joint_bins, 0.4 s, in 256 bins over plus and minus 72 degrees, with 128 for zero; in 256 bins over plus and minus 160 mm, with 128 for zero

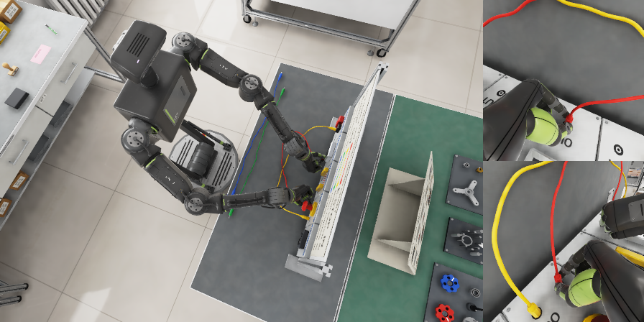R joints 67 24 -63 56 68 -46 -90, 724 -163 76, 77 -22 -60, 0 94 -35, 0, tips 14 37 123, 17 57 126, 6 45 63, -10 43 56, -22 42 51. L joints 80 -7 -92 30 55 -56 -72, 720 50 74, 72 56 -42, -4 64 77, 0, tips 13 -36 124, 17 -56 127, 7 -45 63, -11 -43 56, -22 -42 51. Torso joints 439. Base. Camera 605 -412 1290, -17 26 -95, 93 36 -7

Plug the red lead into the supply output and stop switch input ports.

126 133 127 140 122 127 138 21 125 103 136 124 155 138 128 128 129 128 128 129 128 128 128 128 137 125 150 123 122 141 23 125 155 137 124 98 139 128 128 129 128 128 129 128 128 128 128 129 128 128
